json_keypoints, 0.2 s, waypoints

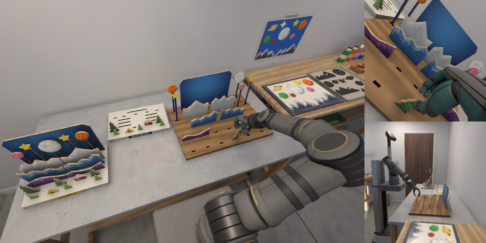R 419 -296 104, 1 0 -100, 100 0 1, 17, tips 13 25 104, 17 54 105, 4 54 105. Base. Head -18 49. Camera 13 134 760, 62 -20 -75, -31 -95 0
{"arm": {"points": [417.8, -296.5, 224.3, 400.8, -296.4, 104.1, 437.6, -296.2, 104.5], "thumb": [12.7, 24.5, 104.2], "index": [17.4, 53.7, 104.9], "middle": [3.8, 54.1, 104.9]}, "base": [0.0, 0.0, 0.000], "head": [-0.314, 0.855]}

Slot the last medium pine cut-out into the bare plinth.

{"arm": {"points": [417.3, -296.5, 204.7, 400.2, -296.5, 84.5, 437.1, -296.3, 84.9], "thumb": [12.7, 24.4, 104.2], "index": [17.3, 52.9, 104.9], "middle": [3.8, 54.2, 104.9]}}
